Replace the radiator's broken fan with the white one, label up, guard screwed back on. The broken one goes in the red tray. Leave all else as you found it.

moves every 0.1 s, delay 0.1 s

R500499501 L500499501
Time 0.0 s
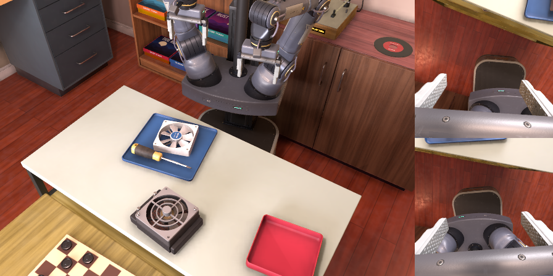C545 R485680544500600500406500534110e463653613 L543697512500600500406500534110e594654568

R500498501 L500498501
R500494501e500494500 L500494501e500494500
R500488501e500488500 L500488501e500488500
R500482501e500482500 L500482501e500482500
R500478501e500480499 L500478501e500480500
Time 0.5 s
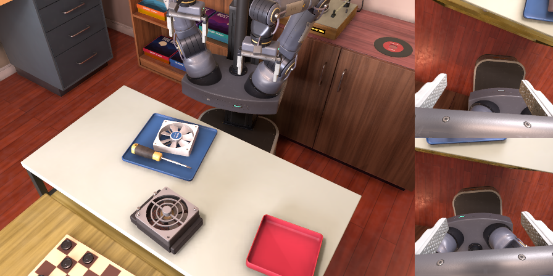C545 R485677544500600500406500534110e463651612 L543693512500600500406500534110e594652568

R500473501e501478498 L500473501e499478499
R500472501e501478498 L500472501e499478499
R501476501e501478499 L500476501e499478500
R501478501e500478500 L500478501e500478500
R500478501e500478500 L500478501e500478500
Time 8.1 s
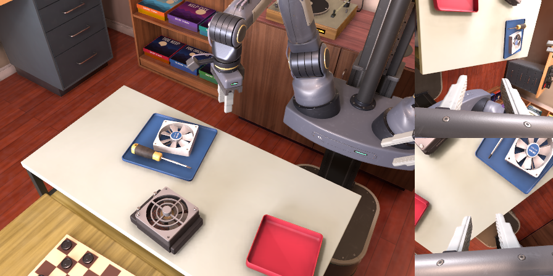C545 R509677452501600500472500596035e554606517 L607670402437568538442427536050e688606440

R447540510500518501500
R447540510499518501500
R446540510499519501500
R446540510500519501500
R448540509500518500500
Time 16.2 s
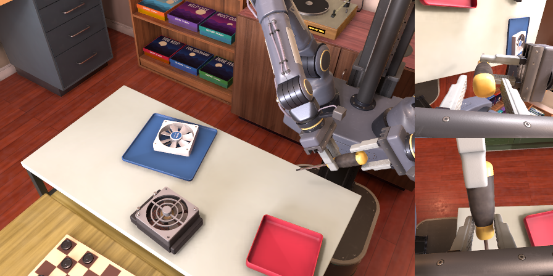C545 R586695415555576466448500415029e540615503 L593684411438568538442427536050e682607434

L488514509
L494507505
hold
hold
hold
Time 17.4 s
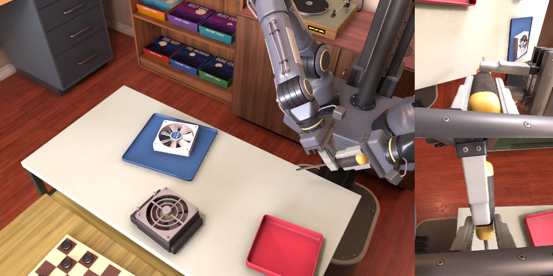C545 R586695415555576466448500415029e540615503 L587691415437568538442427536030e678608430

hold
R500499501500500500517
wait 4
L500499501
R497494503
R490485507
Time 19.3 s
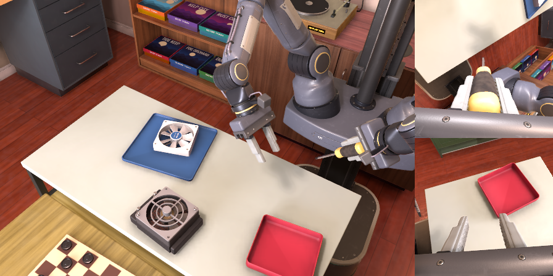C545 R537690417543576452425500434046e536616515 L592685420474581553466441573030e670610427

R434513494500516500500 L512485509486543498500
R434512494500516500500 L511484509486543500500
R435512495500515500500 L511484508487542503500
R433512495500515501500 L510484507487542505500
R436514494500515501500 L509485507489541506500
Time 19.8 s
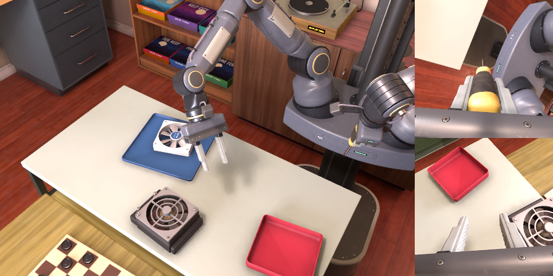C545 R502697415528577442410501457046e527624510 L598678424512593535530463588030e664609429

R437516491499516501500 L508484507489542508500
R449521486499516500500 L506484507491541510500
R463527480500515500500 L506483508492542511500
R482525478500512501500 L505485507494538511500
R493521481500509501500 L504486507496534510500
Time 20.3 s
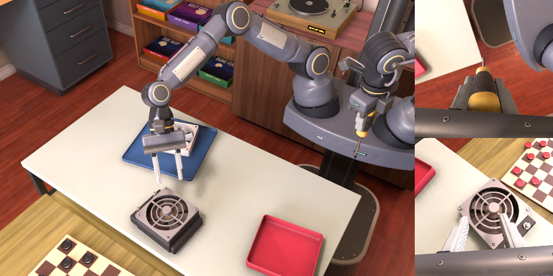C545 R472709408511577437401501484046e517640499 L601669428511599505590488541030e674605437

R500511489500505501500 L503490506498526508500
R502505495 L503492505499519506500
L502495503500511504500
hold
L501499501500501501500
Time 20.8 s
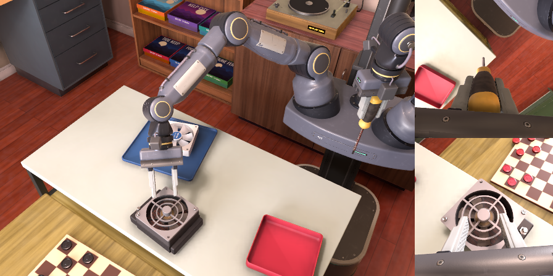C545 R471713404506577436400500491046e517641496 L602665430501600500600499507030e679604440

hold
hold
hold
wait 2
R502498501
hold
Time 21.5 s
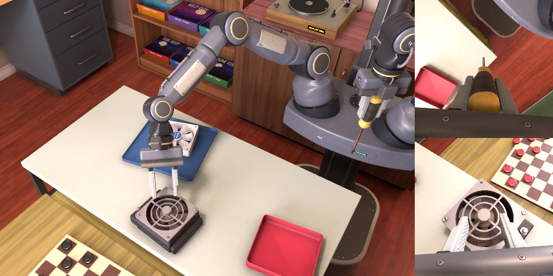C545 R471713404506577436400500491046e517641496 L602665430500600500600500506030e680604440

hold
hold
R502508494499500500494
R502517489499499500500
R502519488
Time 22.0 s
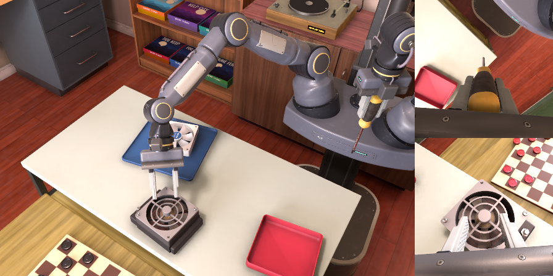C545 R472715403506576436400500490046e517642496 L602665430500600500600500506030e680604440

R502515490
R503512491
R502509493
R502506496
R501501499
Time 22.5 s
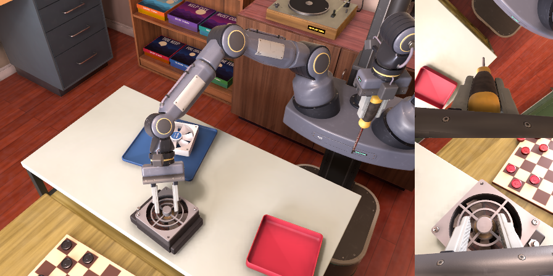C545 R472723397507576436401500490040e515648491 L602665430500600500600500506030e680604440

hold
hold
R501499500500500500470
hold
hold
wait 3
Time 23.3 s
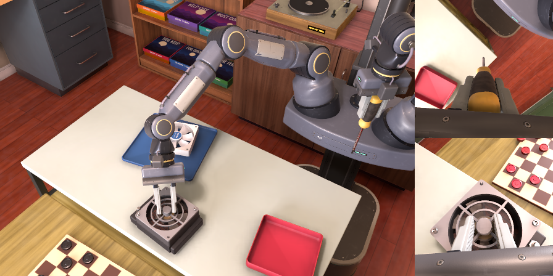C545 R472723397507576436401500490025e515649491 L602665430500600500600500506030e680604440

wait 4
R501497501
R501495501
R501494501
R501492501
R501490501
R501490500
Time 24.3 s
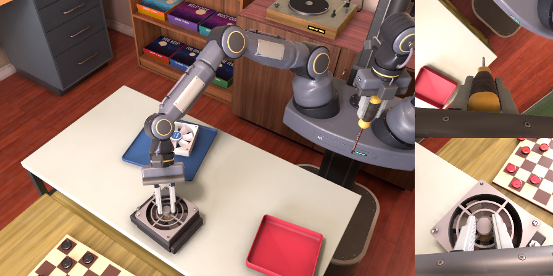C545 R472723397507577436401500490024e515648491 L602665430500600500600500506030e680604440

R501492500
R501492501
hold
hold
hold
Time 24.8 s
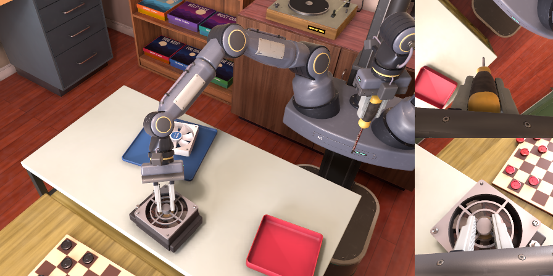C545 R472721397507577436401500490024e516647491 L602665430500600500600500506030e680604440

hold
R503486501
R505477502
R514472505500499501500
R523479510500497500500
R532487513500496500500
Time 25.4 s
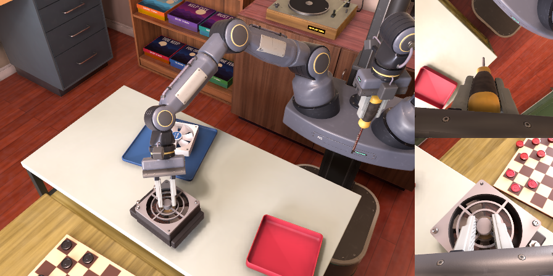C545 R474714398507577436401500489024e518643493 L602665430500600500600500506030e680604440

R537493515500495500500
R541496516500495500500
R542496517499495500500
R542497517500495500500
R542497517500495500500
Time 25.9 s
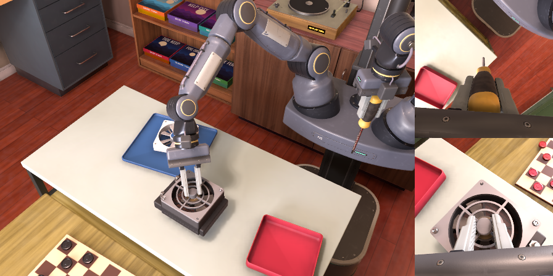C545 R492712405512576437402500482024e522631502 L602665430500600500600500506030e680604440

R541496515500495500500
R541497515500495500500
R541496513500495500500
R543497513500495500500
R544496512500495500500
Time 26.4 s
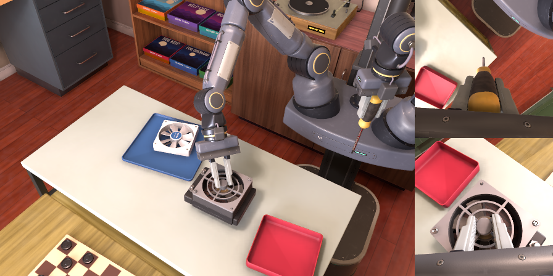C545 R513712412517577438404500474024e528623509 L602665430500600500600500506030e680604440

R543497511500495500500
R543497510500494500500
R544497509500494500500
R542497507500494500500
R543496506500494500500
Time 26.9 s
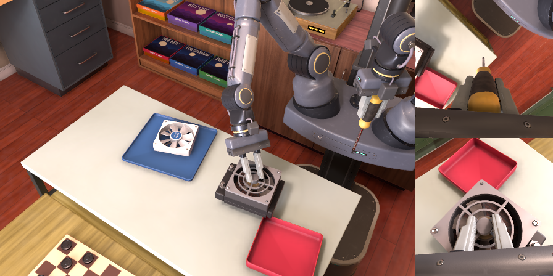C545 R535712416523577440406500465024e533618512 L602665430500600500600500506030e680604440

R543496505500494500500
R543497504500494500500
R542498504499494500500
R542499505500494500500 L500500500500501500500
R534503505500496500500 L496505501500508500500
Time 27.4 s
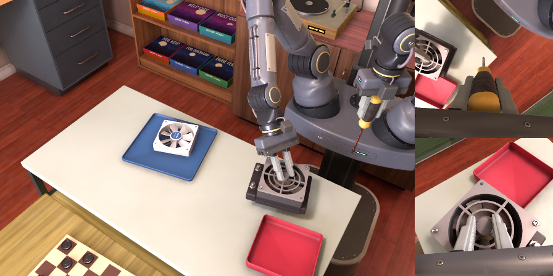C545 R560712418529577443411500454024e538615510 L602665430500600500600500506030e680604440

R523509503500497500500 L491511501500517500500
R512514502 L485519501500528500500
R506516501 L480524500500537500500
R501513501 L477527501500541500500
R501509502 L477527501500541501500
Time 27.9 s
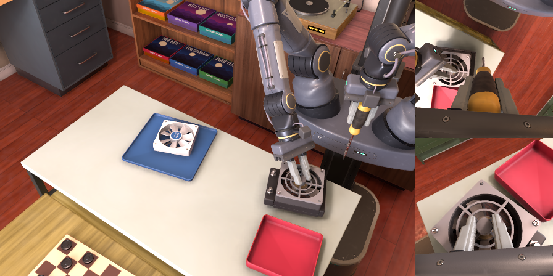C545 R568719418531577444413500451024e536618504 L596672430501600500595499469030e673606435

R500505502 L480524501500536501500
R501503502 L484520501500530501500
L488514501500523501500
L492509501500516501500
L497504501500508500500
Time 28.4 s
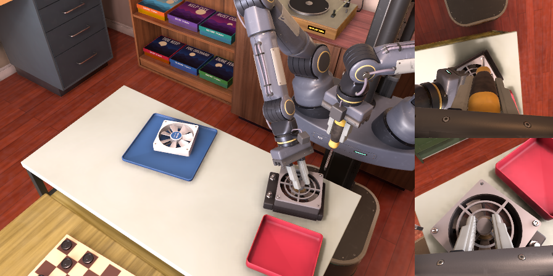C545 R568723419532577444413500451024e533620502 L586684430500600500561500421030e662611426

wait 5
R501498501
hold
R501499501
R500497501
hold
hold
R501497501
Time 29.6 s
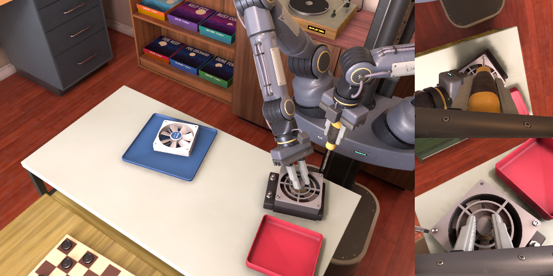C545 R568723418531577444413500451024e533620502 L584686430500600500555500417030e661612425

hold
hold
R501498501
R501499501
hold
hold
R501500501 L500501499
R501501501 L499502497
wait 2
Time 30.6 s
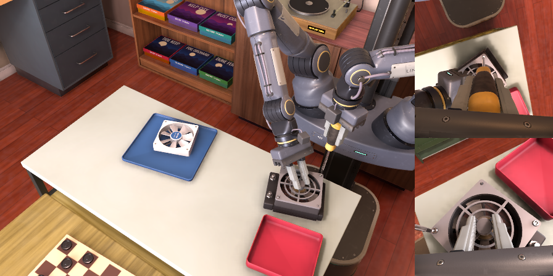C545 R568723419531577444413500451024e533620502 L584686429500600500555500417030e661612425

hold
L500500500
L500501500
L500502500
L501502501
L501502501
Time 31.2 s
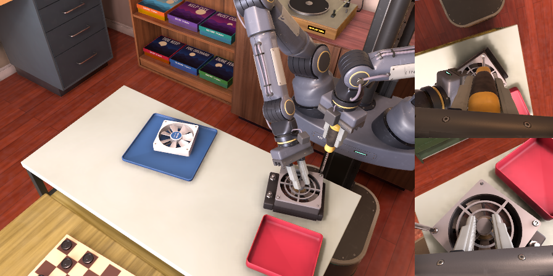C545 R568723419531577444413500451024e533621502 L584687429500600500555500417030e660612424

L501503501
L501503500
L501503500500496500500
L502503500500477501500
L501503501499456500500
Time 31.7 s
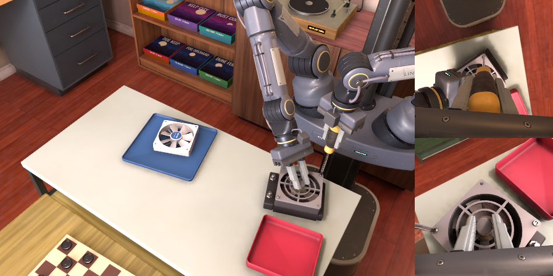C545 R568723419531577444413500451024e533621502 L584688429501600501565500424030e660612425

L501503501499445500500
L502503500500442500500
L503502500500442501500
L502502501499441500500
L500502502499442499500
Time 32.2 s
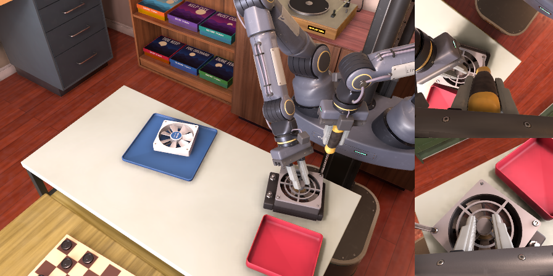C545 R568723419531577444413500451024e533621502 L585689429500600501600500503030e660609430

L502502501500442500500
L502502501500441500500
L501502502499441500500
L500502502499442499500
L501502501500441500500
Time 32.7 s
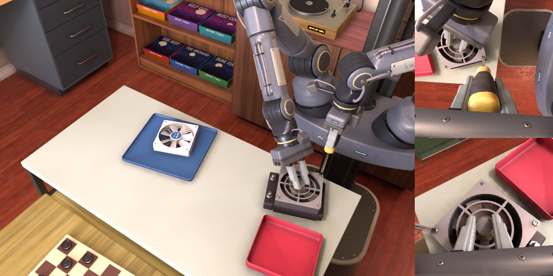C545 R568723419532577444413500451024e533621502 L585689430501600500550500587030e659607436

L501502501500441500500
L501502503499441500500
L500502503499441500500
L500502501500442500500
L500502500501442500500
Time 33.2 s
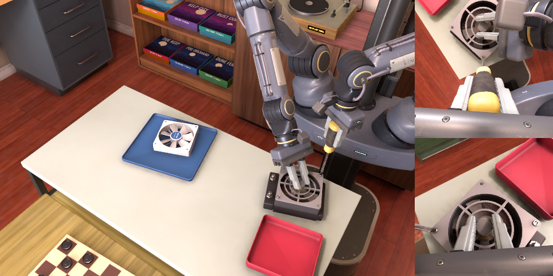C545 R568723419532577444413500451024e533621502 L584688430500600500451500587030e658605442

L500502501500442500500
L500502501500441500500
L500502501500442500500
L499502500500442500500
L500502500500442500500
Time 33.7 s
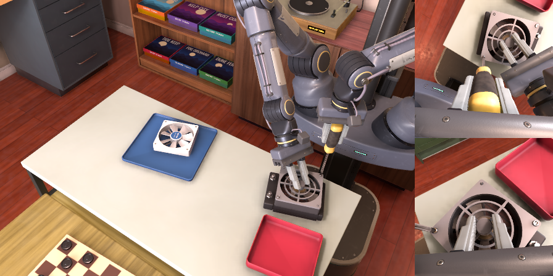C545 R568723419532577444413500451024e533621502 L584688430501600500400501493030e655603448

L499502500500442500500
L500502499500442500500
L500502499500441500500
L501502499500444501500
L501502501499464501500
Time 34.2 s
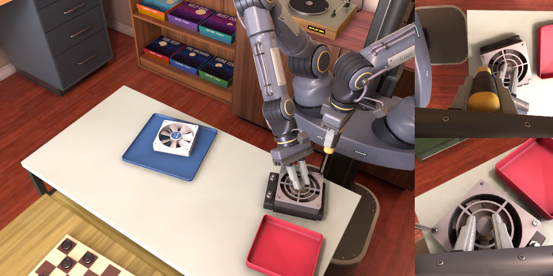C545 R568723419532577444413500451024e533621502 L583688430501600501445501416030e652603453

L501502502499485501500
hold
hold
L501499501
L502496501500504501500
L502496501500522501500
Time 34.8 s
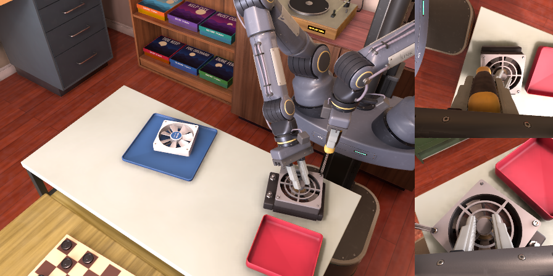C545 R568723419532577444413500451024e533621502 L584688430501600500465500406030e652602456

L501497502500542500500
L501499501500554500500
L500499500501557500500
L501499500501557500500
L501499502500556500500
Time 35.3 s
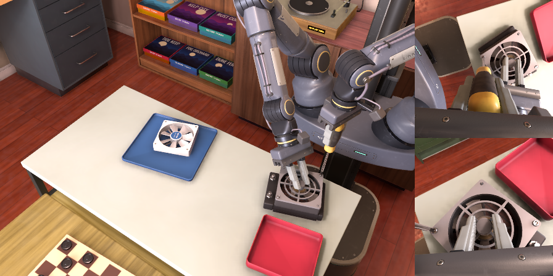C545 R568723419532577444413500451024e533621502 L584688430500600500413500451030e654603451

L503499502500557501500
L503500501500556501500
L501500501500555500500
L501499501500555500500
L501499501500557500500
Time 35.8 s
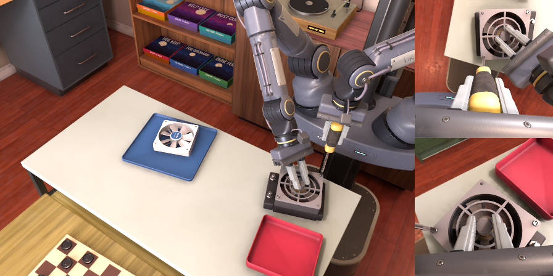C545 R568723419532577444413500451024e533621502 L584688430500600500411500546030e657604445

L501499499501557500500
L502499500500557500500
L503499500500556501500
L502500501500556501500
L500500500500557500500
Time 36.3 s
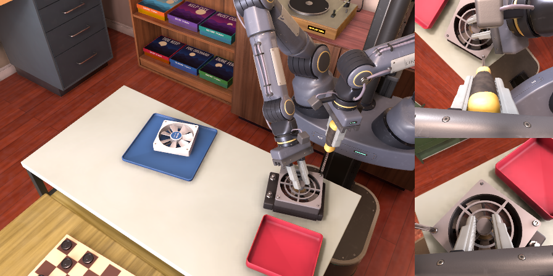C545 R568723419532577444413500451024e533621502 L585687430500600500502500600030e659606438

L500499500500557500500e500503492
L501499500500557500500
L501499500500556500500
L500500500500555500500
L501499500500556501500
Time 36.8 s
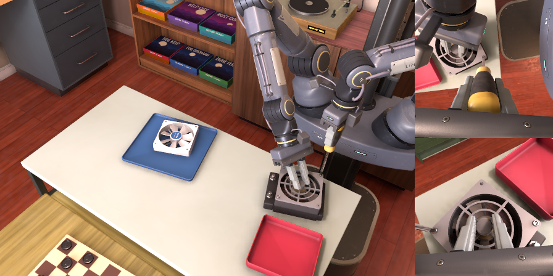C545 R568723419532577444413500451024e533621502 L584688430501600500585499552030e659608433

L501499499501556501500
L502499501500557501500
L500500501500554500500
L501502501500535500500
L500504500500511500500
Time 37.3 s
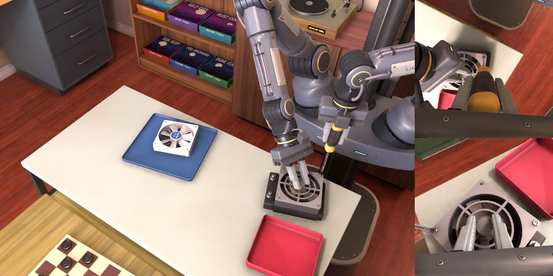C545 R568723419532577444413500451024e533621502 L584688430500600500594500467030e660610429

L501503501500480500500
L501502501500457500500
L501502501500446500500
L501502501500443500500
L501502501500442500500
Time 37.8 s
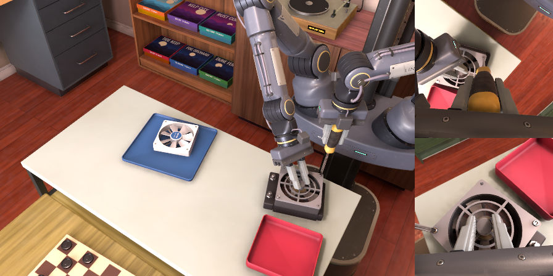C545 R568723419532577444413500451024e533621502 L584688429501600500600499502030e659609431

L502502501500442501500
L502502501500443501500
L500502501500443500500
L500502501500442500500
L500502502499443500500
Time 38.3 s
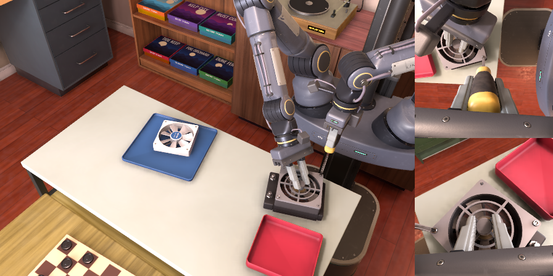C545 R568723419532577444413500451024e533621502 L585688430500600501551499586030e659606436

L500502502499443500500
L500502500500442500500
L500502500500441500500
L500502500500443500500
L500502501499442500500
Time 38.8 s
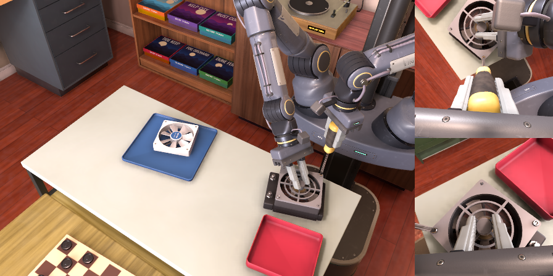C545 R568723419531577444413500451024e533621502 L584688430501600501456500590030e657605442

L500502501499442500500
L500502501499442500500
L502502500500442501500
L502502500500442501500
L500502500500442500500
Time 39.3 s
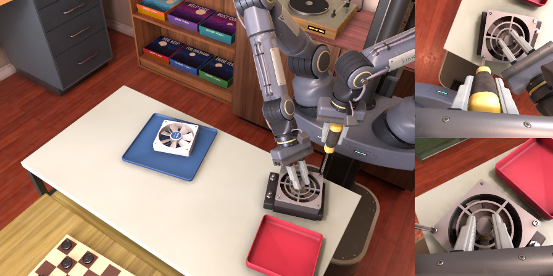C545 R568723419532577444413500451024e533621502 L584688430500600501400500501030e656603448

L499502500500441499500
L501502500500443500500
L501502499500443500500e494498516
L501502501499447500500
L501502502499464500500
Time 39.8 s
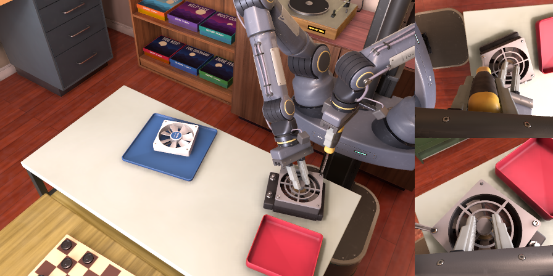C545 R568723419532577444413500451024e533621502 L584688430500600501438501422030e653603454

hold
hold
hold
L501499501
L500496500501503500500
L500496500501521500500
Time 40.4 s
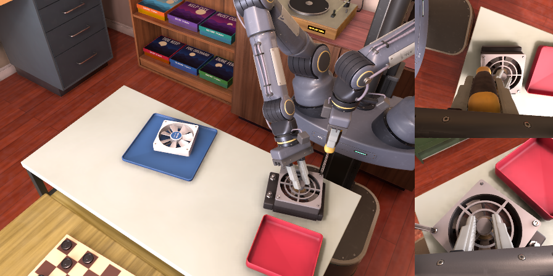C545 R568723419532577444413500451024e533621502 L584688430500600500464500407030e652602457

L502497502500542501500
L503499501500554501500
L501499501500555500500
L501499501500557500500
L501499501500557500500
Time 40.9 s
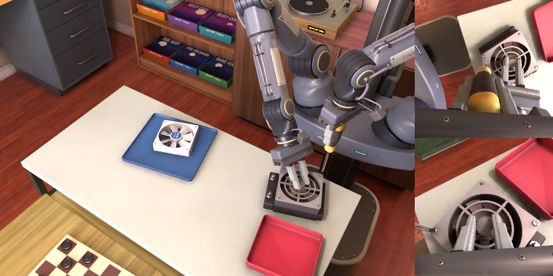C545 R568723419532577444413500451024e533621502 L584687430500600500413501450030e654603452

L501499501500555500500
L500499500501556500500
L503500500501557501500
L504500501500556501500
L501499501500556500500
